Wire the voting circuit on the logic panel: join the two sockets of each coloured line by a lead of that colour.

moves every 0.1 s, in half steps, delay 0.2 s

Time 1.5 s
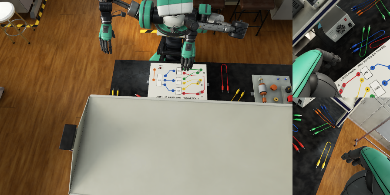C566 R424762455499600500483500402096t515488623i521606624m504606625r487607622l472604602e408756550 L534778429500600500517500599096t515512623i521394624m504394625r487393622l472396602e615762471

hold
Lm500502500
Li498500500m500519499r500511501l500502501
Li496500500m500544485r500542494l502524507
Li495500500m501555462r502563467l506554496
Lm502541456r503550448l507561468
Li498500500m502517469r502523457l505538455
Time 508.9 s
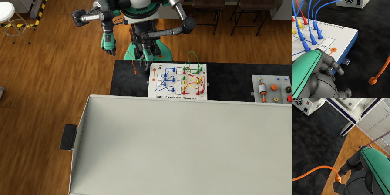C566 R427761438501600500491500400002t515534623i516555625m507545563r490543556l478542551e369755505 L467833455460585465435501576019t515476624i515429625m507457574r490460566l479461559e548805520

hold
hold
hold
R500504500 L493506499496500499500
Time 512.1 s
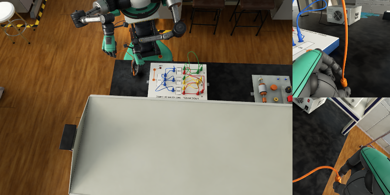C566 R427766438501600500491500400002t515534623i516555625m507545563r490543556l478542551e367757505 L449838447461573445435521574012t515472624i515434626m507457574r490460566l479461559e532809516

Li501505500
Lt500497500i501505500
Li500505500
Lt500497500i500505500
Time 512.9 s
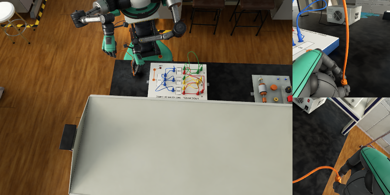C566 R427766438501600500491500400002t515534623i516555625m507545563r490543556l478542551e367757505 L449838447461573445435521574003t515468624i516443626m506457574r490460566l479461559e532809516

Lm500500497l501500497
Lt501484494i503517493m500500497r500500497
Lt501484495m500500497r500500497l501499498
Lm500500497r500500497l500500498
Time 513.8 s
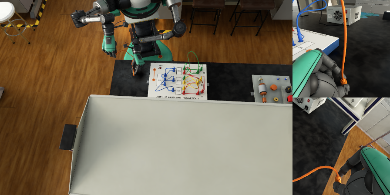C566 R427766438501600500491500400002t515534623i516555625m507545563r490543556l478542551e367757505 L449838447461573445435521574001t515466624i516444625m507456567r490460560l479460554e532809516

Lm500499498r499499499l500499498
hold
Lm500499498r500499499l500499499
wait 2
R512512497501498496500 L500486500r499499499
R527526495500494490500 L504472501
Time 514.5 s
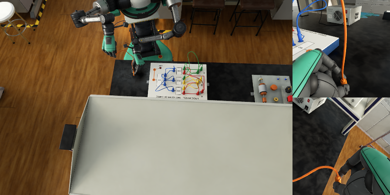C566 R427766438501600500491500400002t515534623i516555625m507545563r490543556l478542551e367757505 L449838447461573445435521574002t515466624i516444625m507455563r490458557l478458551e532809516

R545546492500488484500 L518460504500504503500
R560562489502484478500 L537460508502508507500
R577580487502480471500e497538490 L564466515506514512500e590484528
R585588486502478468500 L591478521509520515500e620484548
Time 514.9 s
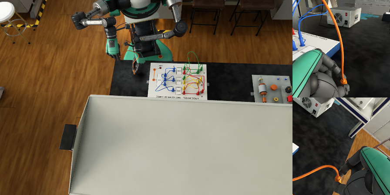C566 R434773437509600501497501400002t515534623i516555625m507545563r490543556l478542551e367760504 L451832448459573446437520575002t515466624i516444625m507455563r490458556l478458551e534808516

R589592484502478466500 L605482525509522517500e631484570
R592596483502476466500 L609482527509520517500e625482583
R592596483502476466500 L607480529508518516500e612472594
R589596484502478466500 L606482527506516515500e598466598
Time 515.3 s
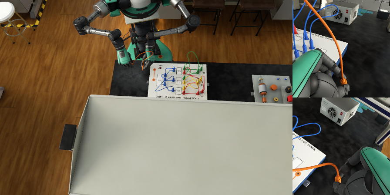C566 R453791433530595506513502401002t515534623i516555625m507545563r490543556l478542551e368769501 L469827453445571456446509583002t515466624i516444625m507455563r490458556l478458551e557805525

R584590484500480467500 L604480526504512511500
R577584487501482470500 L601482526502508507500
R562572493499486479500 L588484524502506504500
R546562500500492487500 L572486519
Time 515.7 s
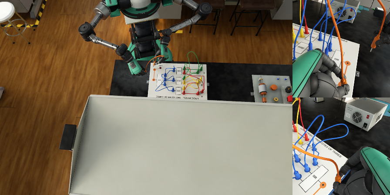C566 R471810430549586513529499404002t515534623i516556625m507545563r490543556l478542551e372782497 L491823459435567465454502589002t515466624i516444625m507455563r490458556l478458551e577798545

R533550506e517518495 L553488514502502501500
R522540507 L535492510
R512522504 L519496505
hold
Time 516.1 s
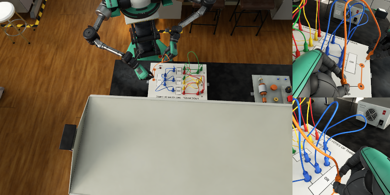C566 R481822430555582517534496406002t515534623i516556625m507545563r490543556l478542551e378789495 L504821463433566467456501590002t515466624i516444625m507455563r490458556l478458551e585793560

R500500500
hold
hold
hold
hold
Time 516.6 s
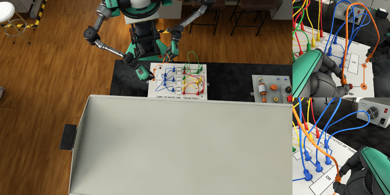C566 R482824430555582516533496406002t515534623i516556625m507545563r490543556l478542551e378790495 L506821463433566467456500590002t515466624i516444625m507455563r490458556l478458551e586792562

R500502500499500502500
R500504497499500504500
R500506497501500506500
R500504497501500506500
R500506497
R498506499
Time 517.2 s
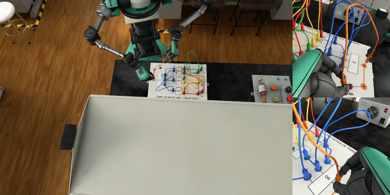C566 R482825430553583516533497406002t515534623i516556625m507545563r490543556l478542551e379790495 L506821463433566467456500590002t515466624i516444625m507455563r490458556l478458551e586792562

R500506500
R500506500
R500506500
R499506502
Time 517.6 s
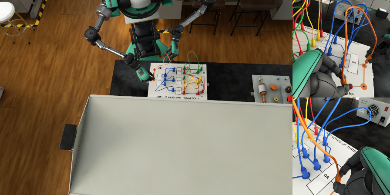C566 R482827429552584516533497406002t515534623i516556625m507545563r490543556l478542551e380790494 L506821463433566467456500590002t515466624i516444625m507455563r490458556l478458551e586792562

R499504502
R500504500
R500506500
R500508500
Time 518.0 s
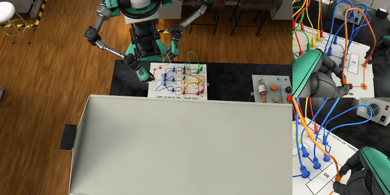C566 R482828430552584516533497406001t515534623i516556625m507545563r490543556l478542551e380791494 L506821463433566467456500590002t515466624i516444625m507455563r490458556l478458551e586792562

hold
hold
hold
Rt502519493i504480491
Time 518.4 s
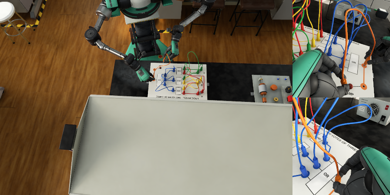C566 R482829429552584516533497406001t515534623i516556625m507545563r490543556l478542551e380791494 L506820463433566467456500590002t515466624i516444625m507455563r490458556l478458551e586792562

Rt503530486i506470483m500500501r500500501
R500506500t504535483i508466480
Ri508465480
R500510500i507465479m500500499
R502514501r500500499
R502516501
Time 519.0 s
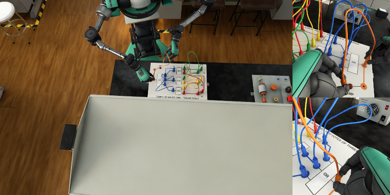C566 R482829429552584516533497406000t516534623i516555625m507545564r490543556l478542551e380791494 L506821463433566467456500590002t515466624i516444625m507455563r490458556l478458551e586792562

R499514502
R499516502
R499518502
R500522500
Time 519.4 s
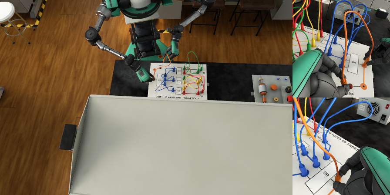C566 R482830429552584516533497406000t516534623i517555625m507545563r490543556l478542551e380792495 L506820463433566467456501590002t515466624i516444625m507455563r490458556l478458551e586792562

R497524500
R497528500
R497530500
hold
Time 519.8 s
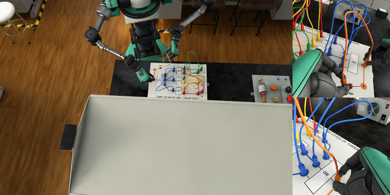C566 R481831429553584516533496406000t516535623i517555625m507545563r490543556l478542551e380793495 L506820464433566467456501590002t515466624i516444625m507455563r490458556l478458551e586792562

hold
hold
R500510500
R500500500t502527488i505472485
R500498500t500510497i501490496
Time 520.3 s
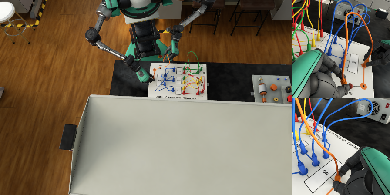C566 R481832429553583515533496406000t517535623i517555625m507545563r490543556l478542551e380793495 L506820464433566467456501590002t515466624i516444625m507455563r490458556l478458551e586792562

Rt501500500i500501500
Rt500499500 Lt503484495r500499500
R500500500t501499500i501501500
Rt500498500i500501500
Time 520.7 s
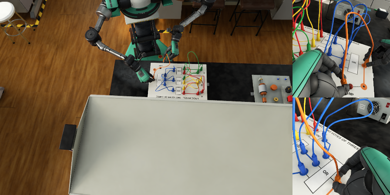C566 R481832429552584516534497406003t516533624i516557626m507545563r490543556l478542551e380793495 L506821463433566467456500590002t515466624i516444625m507455563r490458556l478458551e586792562

Rt500495500i499507500m500500502r500499501l500499501
Rt499493500i498509499r500499502l500500503
Rt499496500i499507499m500500505r500498506l500499504
Rt499500500i499503500m500497506r500499504l501497504
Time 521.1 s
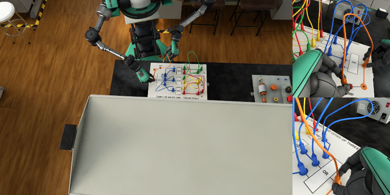C566 R481832429552584516533497406009t516529624i516561626m507545564r490542556l478541551e380793495 L506820463433566467456500590002t516466624i516444625m507455563r490457556l478458551e586792562

R497498500m500499507r500499507l501498505
R485490496 L494498495501504496500
R469478494500502500500m499501504r500499503 L484494488503510490500t500484494
R454472500501508496500r500500502l500500502e462484516 L472488481502518481500
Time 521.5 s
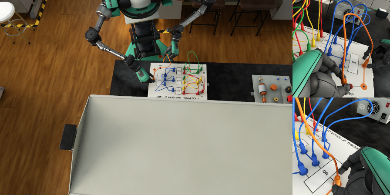C566 R481831429552584516534497406012t515527624i515566625m507543571r490541563l478539557e380793495 L506821463433567467456500590002t516466624i516444625m507455563r490457556l478458551e586792562

R446474514501516493500r500500501 L461484475503522474500
R438480533501528488500 L458482472505526471500
R435484550502538484500 L457484471505526471500e469478430
R436484559503542480500m500500501 L458486472505524471500
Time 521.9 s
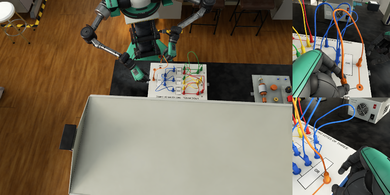C566 R472826430556582512525496403012t515527624i515566625m506543573r490540566l478539560e372790498 L500819459440577477469504595001t516466624i516444625m507455563r490457556l478458551e583791554

R436484562503544480500 L459492475504522472500
R437484560502542481500 L462512480502516481500
R441486558504540482500 L466532488500508490500
R454488545502532484500 L474538495
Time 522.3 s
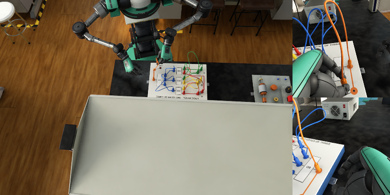C566 R458822442568573494494497400012t515527624i515566625m506543574r490540566l478539560e356791511 L492817454453588490487504599001t516466624i516444625m507455563r490457556l478458551e576787540

R468492531501522488500 L482530496
R485496516501512496500 L491518498
hold
hold
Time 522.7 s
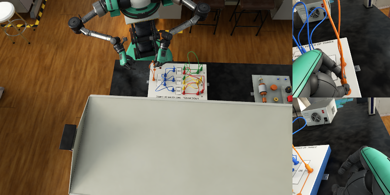C566 R450820450572566480474499404012t515527624i515566625m506543574r490540566l478539560e347790522 L487824452455589491489505599001t516466624i516444625m507455563r490457556l478458551e572789535

R500500500 L500500500
hold
hold
hold
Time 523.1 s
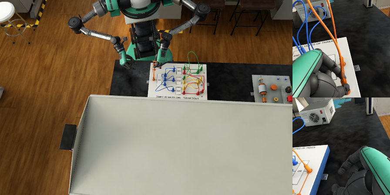C566 R450820450572567479473499404012t515527624i515566625m506543574r490540566l478539560e346790522 L487825452455589491489505599001t516466624i516444625m507455563r490457556l478458551e572790535

hold
L500502500503500500500
L500504500507500498500
L501506498508500496500
L500508500505500497500
L500506500505500497500
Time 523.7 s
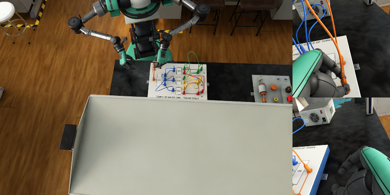C566 R450820450572567479473499404012t515527624i515566625m506543574r490540566l478539560e346790522 L487825452456590493488502599001t516466624i516444625m507455563r490457556l478458551e571789534

L500506500
L500504500
L500506500
L500506500
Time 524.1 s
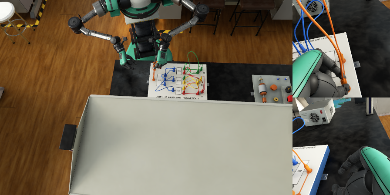C566 R450820450572567479473499404012t515527624i515566625m506543574r490540566l478539560e346790522 L487827452458591496488499599001t516466624i516444625m507455563r490457556l478458551e570789533

L500506500
L500506500
L502506501
L502506501
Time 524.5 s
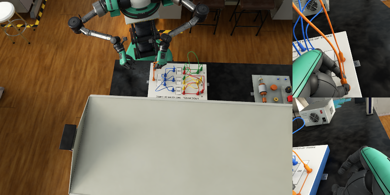C566 R450820450572567479473499404012t515527624i515566625m506543574r490540566l478539560e346790522 L487828452458591496488499599001t516466624i516444625m507455563r490457556l478458551e570790533

L500506500
L500508500
hold
hold
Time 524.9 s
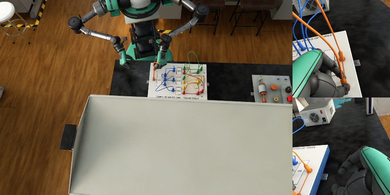C566 R450820450572567479473499404012t515527624i515566625m506543574r490540566l478539560e346790522 L487829452458590496489499599001t516466624i516444625m507455563r490457556l478458551e570790533

hold
L500506500
Lt501476490i505526488m500500501
Lt503467484i507533481
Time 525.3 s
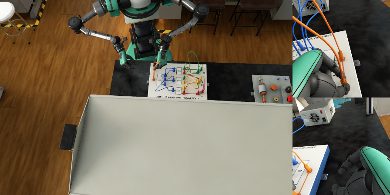C566 R450820450572567479473499404012t515527624i515566625m506543574r490540566l478539560e346790522 L487829452457590496489499599001t516466624i516444625m507455563r490457556l478458551e570790533

L500508500i507534480
L500510500t503466483i507534480
L502514501m500500499
L502516501
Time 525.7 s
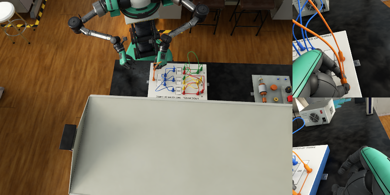C566 R450820450572567479473499404012t515527624i515566625m506543574r490540566l478539560e346790522 L487829452457590496489499599000t516465623i516444625m507455563r490457556l478458551e570791533

L502518501e500498500
L500514500
L502516501
L502518501
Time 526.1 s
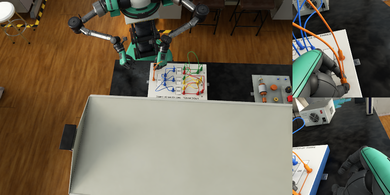C566 R450820450572567479473499404012t515527624i515566625m506543574r490540566l478539560e346790522 L487831452457590496489499599000t516465623i516444625m507455563r490457556l478458551e570791533

L502522501
L502524501
L503526502
L504528501
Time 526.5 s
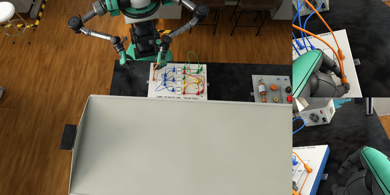C566 R450820450572567479473499404012t515527624i515566625m506543574r490540566l478539560e346790522 L487831452457590495489500599000t517464623i516444625m507455563r490457556l478458551e570791533

L504530501
L502530501
hold
hold
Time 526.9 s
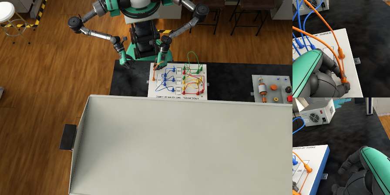C566 R450820451572567479473499404012t515527624i515566625m506543574r490540566l478539560e346790522 L487833452457590495489500599000t517465623i517444625m507455563r490457556l478458551e570791533

hold
L502520501
L502510501
L500500500t502475489i505527486
L500498500t500491497i501510496
Lt500501500i500499500
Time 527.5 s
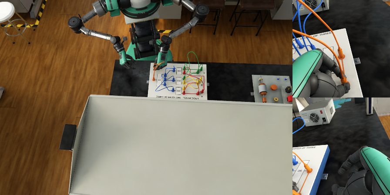C566 R450820450572567479473499404012t515527624i515566625m506543574r490540566l478539560e346790522 L487832452457590495488500599000t517464623i517444625m507455563r490457556l478458551e570791533

hold
Lt500501500i500499500
Lt500502500i500498500
Lt500505500i499494500m500500502r500501501l500501501
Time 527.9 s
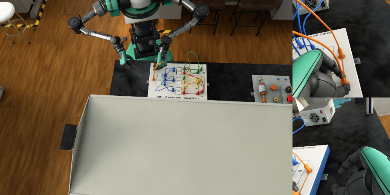C566 R450820450572567479473499404012t515527624i515566625m506543574r490540566l478539560e346790522 L487832452458591496488499599003t517467624i516442626m507455563r490457556l478458551e570791533

Lt499507500i499492499r500500503
Lt499504501i499495500m500501507r500502506l501502505
Lt499501501m500503506r500501503l501501504
R500498500 L503498500m499501507r500503504l501502504
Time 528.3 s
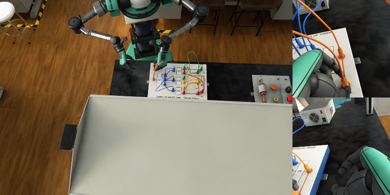C566 R450820450572567479473499404012t515527624i515566625m506543574r490540566l478539560e346790522 L487832452458591496488499599012t516472624i515435625m507455564r490458558l478459552e570791533

R501490498 L514490501t499499500m499500505r500502503l500500504
R502480494 L528478504r500501503l500500504
R503468492 L539466513r500500502l500500502
R505458491 L547456522m500500501
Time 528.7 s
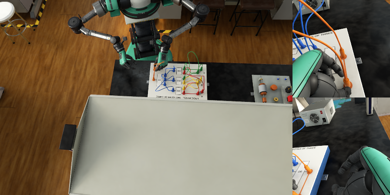C566 R450819450572567479473500404012t515527624i515566625m506543574r490540566l478539560e346790522 L489831452458591496488499599012t516472624i515434626m506457573r490461564l478461558e571791534

R506444487e506480487 L553440539r500499501
R506432482t500496501i500504500 L558426553t500502500i500498500r500499501
R508422481t500491501i500509500 L567418560t500508500i500492500e543462572
R506418479t500489500i500511500 L576418562t500512500i500489500
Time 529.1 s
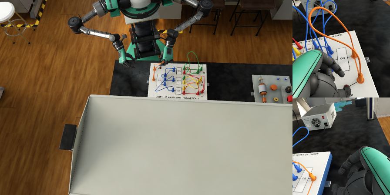C566 R451809447572567479473499404012t515527624i515566625m506543574r490540566l478539560e348787520 L499821458458591496488499599012t515472624i515434626m506457574r490460565l478461559e577787541

R503412480t500492500 L585420557502500501500
R502412481 L593424550t500505500
R500412484 L606434540502502501500
R493414487 L615448529
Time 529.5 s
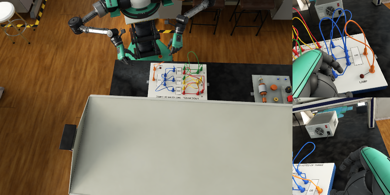C566 R452792443572567479473499404029t515517624i515577626m506543574r490540566l478539560e351783515 L515804470458591495488500599028t515483624i515423626m506457574r490460566l478461559e586781558

R476424499e496474505 L622466510
R456442514500500500500 L627484493
R442480531 L627498481500500500500
R437516542 L625508474
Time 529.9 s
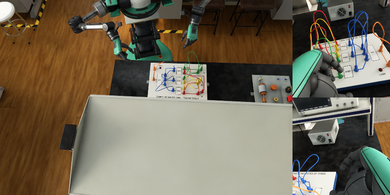C566 R448775442572567479473499404030t515516625i515578625m506543574r490540566l478539560e353778513 L540795475458591496489499599029t515484624i515423626m506457574r490460566l478461559e589779574

R438532543 L625512471
R443532539 L623512470
R456528534 L612512474e498496480
R463524527 L596510479
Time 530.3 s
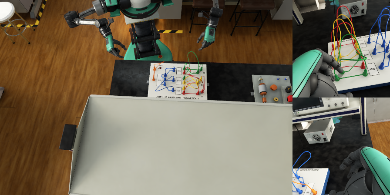C566 R436778450572567479473499404030t515516625i515578625m506543574r490540566l478539560e344778526 L566796470457590497489498599029t515484624i515423626m506457574r490460566l478461559e589780575

R471518521 L572504483
R479514514 L547506489
R489506507 L523502493
hold
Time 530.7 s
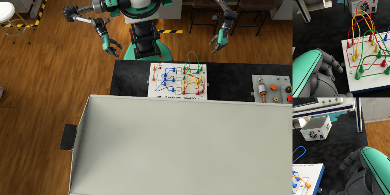C566 R429782455572566479473499404030t515516625i515578625m506543574r490540566l478539560e338778539 L584798466457590497489498599029t515484624i515423626m506457574r490460566l478461559e589779570

hold
R500500500
hold
hold
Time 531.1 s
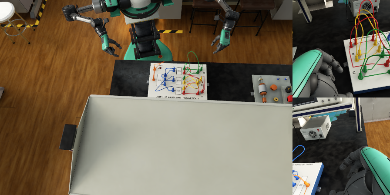C566 R428783456572567479473500404030t515516625i515578625m506543574r490540566l478539560e337778541 L586798465457590497489498599029t515484624i515423626m506457574r490460566l478461559e588779569

hold
hold
hold
hold
